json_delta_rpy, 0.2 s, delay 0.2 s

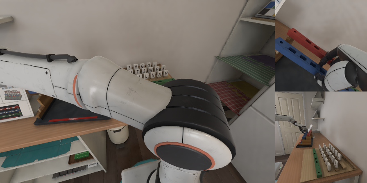R 487 379 153, 17 -8 -98, 97 -18 18, 0, tips 32 67 172, 33 115 180, 9 62 105, -14 57 94, -30 56 85. Base. Camera 22 138 498, 73 -18 -66, -23 -97 0

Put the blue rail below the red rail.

{"arm": {"position": {"x": 1.8, "y": -0.5, "z": -5.2}, "rotation": {"roll": -0.5, "pitch": 0.2, "yaw": 0.0}}}
